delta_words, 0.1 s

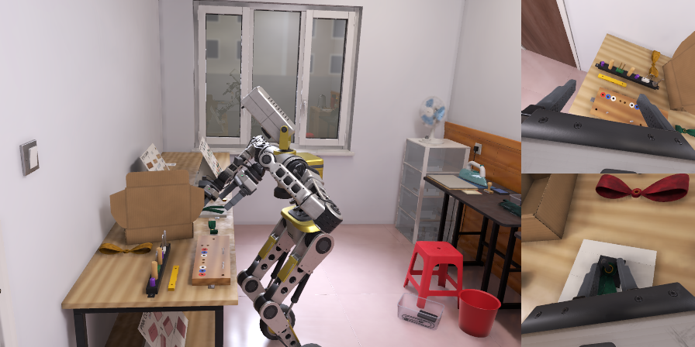R -308 765 2114, -62 69 -36, -50 0 87, 31. L -112 485 1405, -71 68 -18, -24 1 97, 110. Base. Camera 800, 1 26 97, 100 -3 0

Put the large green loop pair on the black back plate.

R up 3 open 7 B500500500
